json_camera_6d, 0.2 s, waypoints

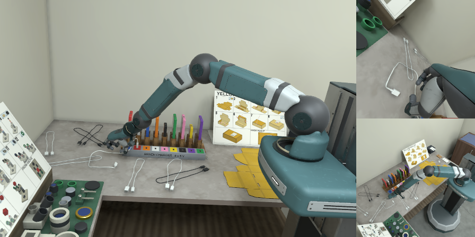R -271 147 1319, -8 79 61, -94 -26 21, 16, tips 17 25 106, 17 69 108, 7 43 74. Base. Camera 707, 10 -93 -37
{"arm": {"position": [-0.271, 0.147, 1.319], "rotation": [-0.325, 0.553, -0.767, -0.942, -0.261, 0.211], "gripper": 0.016, "thumb": [0.017, 0.025, 0.106], "index": [0.017, 0.069, 0.108], "middle": [0.007, 0.043, 0.074]}, "base": [0.000, 0.000, 0.000]}

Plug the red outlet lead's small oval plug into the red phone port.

{"arm": {"position": [-0.270, 0.145, 1.325], "rotation": [-0.247, 0.629, -0.737, -0.967, -0.211, 0.144], "gripper": 0.016, "thumb": [0.017, 0.024, 0.106], "index": [0.017, 0.069, 0.108], "middle": [0.007, 0.043, 0.074]}, "base": [0.000, 0.000, 0.000]}
